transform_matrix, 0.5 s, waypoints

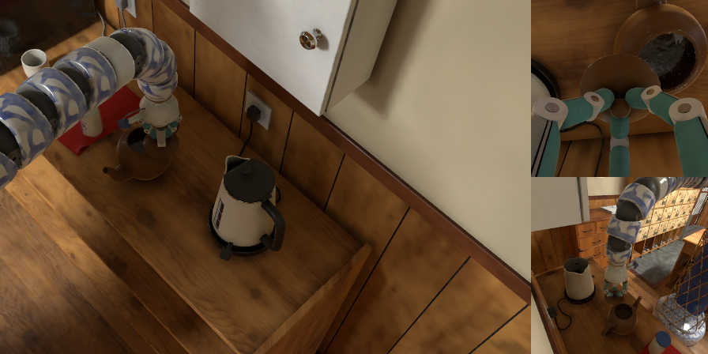R 895 -187 191, 0 0 -100, 61 80 0, 14, tips 0 -14 146, 13 8 146, -14 8 146. Camera 328 -906 1459, 44 31 -84, 69 -71 10
matrix: -0.795 0.606 0.001 0.895 0.606 0.795 0.000 -0.187 -0.001 0.000 -1.000 0.191; gripper: 0.014; thumb: 0.000 -0.014 0.146; index: 0.013 0.008 0.146; middle: -0.014 0.008 0.146

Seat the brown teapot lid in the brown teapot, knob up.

matrix: -0.795 0.607 0.002 0.889 0.607 0.795 0.000 -0.129 -0.001 0.001 -1.000 0.174; gripper: 0.000; thumb: 0.000 -0.006 0.142; index: 0.002 0.001 0.141; middle: -0.004 0.002 0.141
